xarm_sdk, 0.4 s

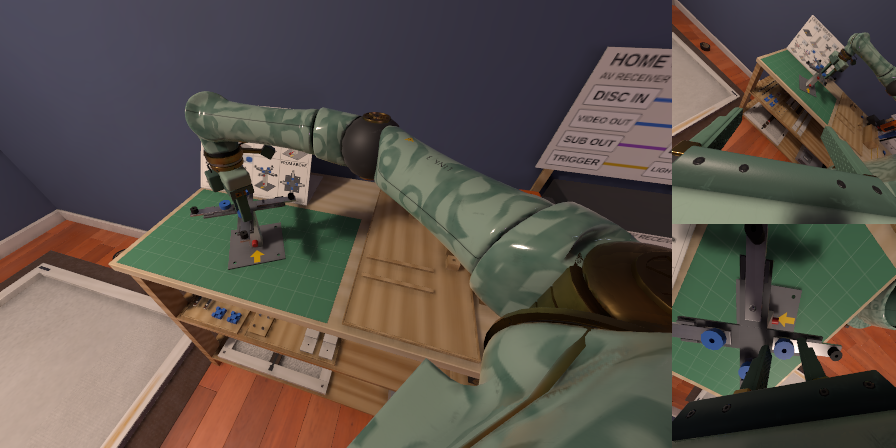R 624 -171 162, 0 0 -100, -100 5 0, 37. L 292 367 317, 67 -56 -49, -46 -83 32, 110. Base. Head -40 43. Camera 140 -53 532, 57 -47 -68, -64 -77 0
right.set_servo_cartesian([624.4, -170.5, 162.1, 179.9, 0.2, -93.1])
right.set_gripper_position(284)
left.set_servo_cartesian([291.9, 367.0, 317.0, 146.8, -54.5, -1.3])
left.set_gripper_position(850)
base.move(0.0, 0.0, 0.0)
head.move(-39.5, 42.6)

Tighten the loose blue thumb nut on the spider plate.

right.set_servo_cartesian([624.5, -170.7, 161.8, 180.0, 0.0, -39.4])
left.set_servo_cartesian([291.8, 366.9, 317.0, 146.8, -54.6, -1.3])
base.move(-0.1, -0.1, 0.0)
